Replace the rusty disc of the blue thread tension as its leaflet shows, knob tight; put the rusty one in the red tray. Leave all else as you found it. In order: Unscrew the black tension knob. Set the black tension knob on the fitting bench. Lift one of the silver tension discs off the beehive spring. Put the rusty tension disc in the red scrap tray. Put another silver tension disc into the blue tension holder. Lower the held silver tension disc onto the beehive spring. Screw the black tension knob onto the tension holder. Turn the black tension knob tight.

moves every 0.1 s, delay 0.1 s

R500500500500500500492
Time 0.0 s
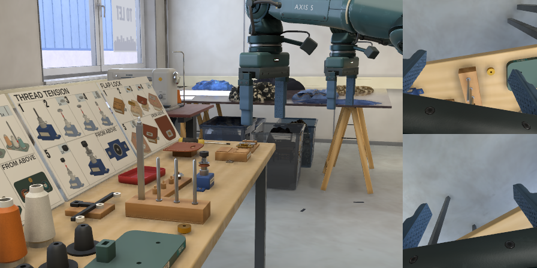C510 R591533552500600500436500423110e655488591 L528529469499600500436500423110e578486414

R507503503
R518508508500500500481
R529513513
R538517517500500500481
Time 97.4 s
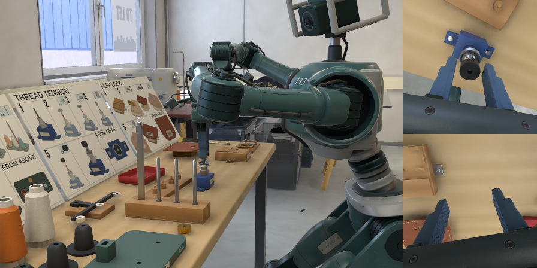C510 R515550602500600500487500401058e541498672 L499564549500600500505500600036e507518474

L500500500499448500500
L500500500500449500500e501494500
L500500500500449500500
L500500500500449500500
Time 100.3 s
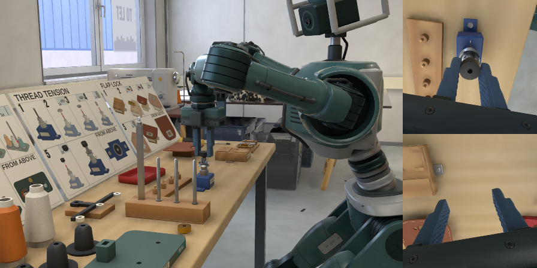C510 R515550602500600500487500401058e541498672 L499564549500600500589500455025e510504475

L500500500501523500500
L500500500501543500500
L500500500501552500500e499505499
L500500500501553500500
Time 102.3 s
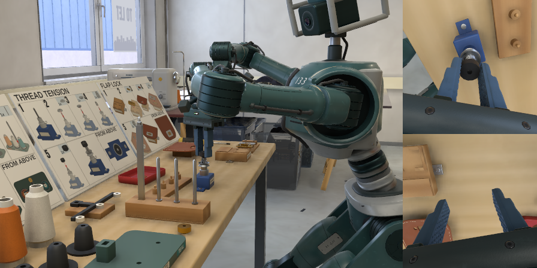C510 R515550602500600500487500401058e540498672 L499564549500600500440500580024e508516474

L501500500501534500500
hold
hold
hold
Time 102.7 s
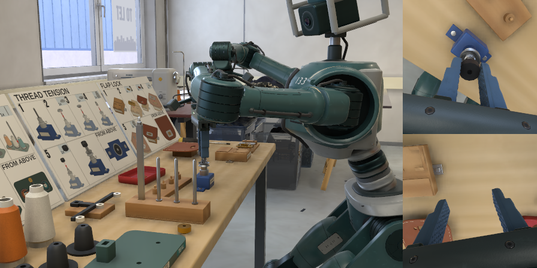C510 R515550602500600500487500401058e541498672 L499564549500600500483500599024e507518474

L500500500500521500500e500499500
L500500500500540500500
L500500500500546500500
L501500499500544500500
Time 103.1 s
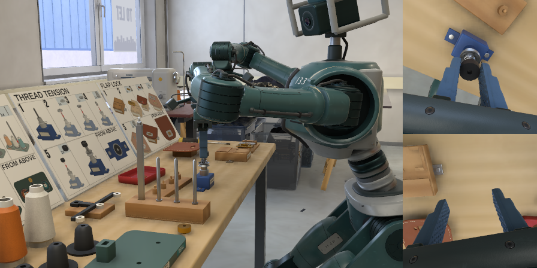C510 R515550602500600500487500401058e541498672 L499564549500600500510500599026e507519475

L501500499500528500500e500501500
hold
hold
hold
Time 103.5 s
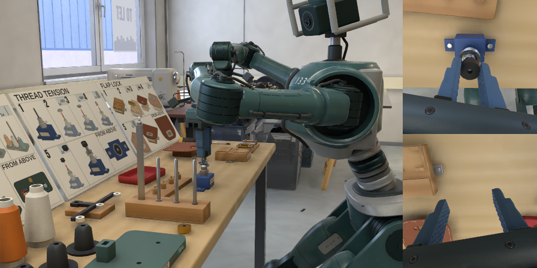C510 R515550602500600500487500401058e541498672 L500564549500600500549500587023e507520475

L500500500500501500515
hold
hold
hold
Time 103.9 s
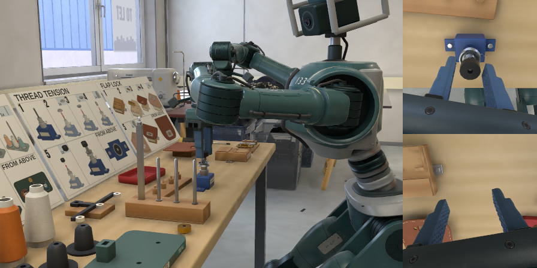C510 R515550602500600500487500401058e540498672 L500564549500600500550500587038e507519475

L500494500
L500483500
L500478493500500500507
L502479480
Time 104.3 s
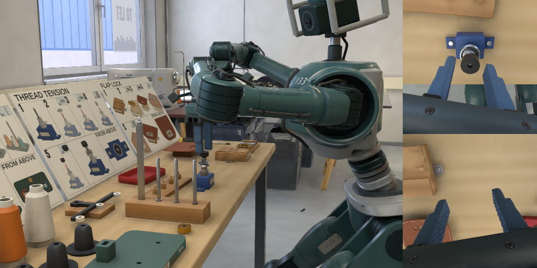C510 R515550602500600500487500401058e540498672 L500559549500600500550500587039e507518475

L504482466500500500513
L505484457e524496464
L506485454500500500511e529497461
L506486455e530501464
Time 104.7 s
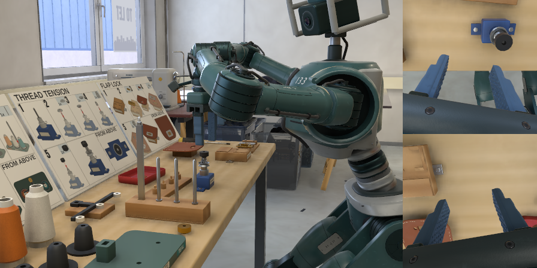C510 R515550602500600500487500401058e541498672 L501551533500600500550500587060e514516463

L505488460500500499505e528500471
L503491471e520501481
L502495481
hold
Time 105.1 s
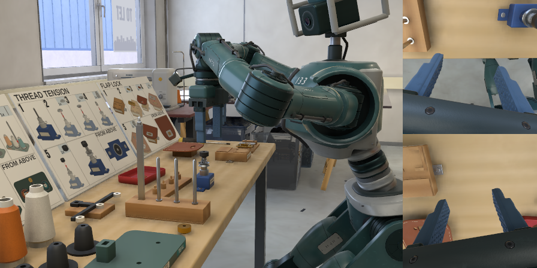C510 R515550602500600500487500401058e541498672 L503547518500600501550499587070e526516450

L500500499499500500500
hold
hold
hold
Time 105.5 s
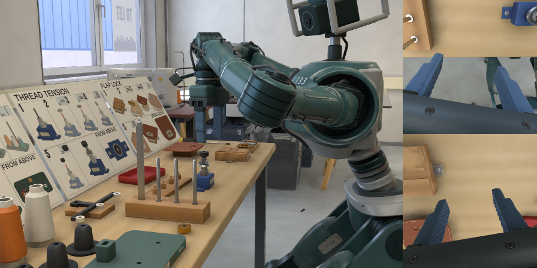C510 R515550602500600500487500401058e541498672 L503547517500600500550500587070e527516450

hold
hold
hold
hold
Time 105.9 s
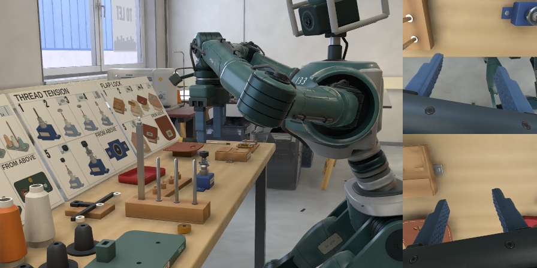C510 R515550602500600500487500401058e541498672 L503547517500600500550500587070e527516450

hold
hold
hold
hold
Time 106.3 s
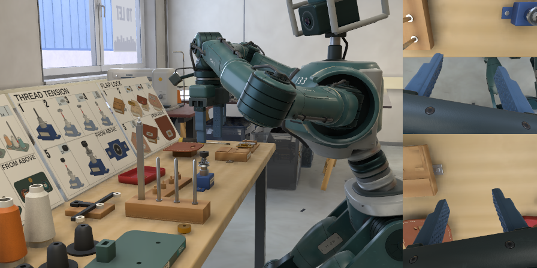C510 R515550602500600500487500401058e541498672 L503546517500600500550500587070e527516450

done
